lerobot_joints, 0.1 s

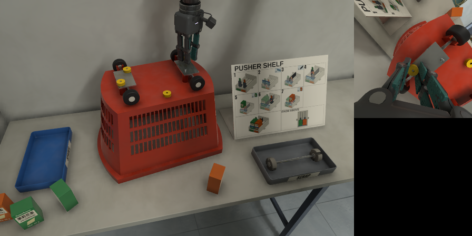R joints 148 33 14 96 -41 -62 29, 760 -392 338, 1 0 -100, 20 98 0, 22. Torso joints 613. Base. Camera 420 281 746, 36 -64 -68, -87 -50 1
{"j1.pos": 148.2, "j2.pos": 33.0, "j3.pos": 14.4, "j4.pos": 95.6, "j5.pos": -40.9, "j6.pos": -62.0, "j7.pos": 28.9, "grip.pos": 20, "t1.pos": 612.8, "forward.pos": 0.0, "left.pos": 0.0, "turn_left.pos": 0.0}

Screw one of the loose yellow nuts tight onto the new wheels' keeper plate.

{"j1.pos": 149.5, "j2.pos": 27.9, "j3.pos": 8.7, "j4.pos": 95.5, "j5.pos": -33.8, "j6.pos": -58.9, "j7.pos": 53.0, "grip.pos": 15, "t1.pos": 611.0, "forward.pos": -0.1, "left.pos": 0.0, "turn_left.pos": 0.0}
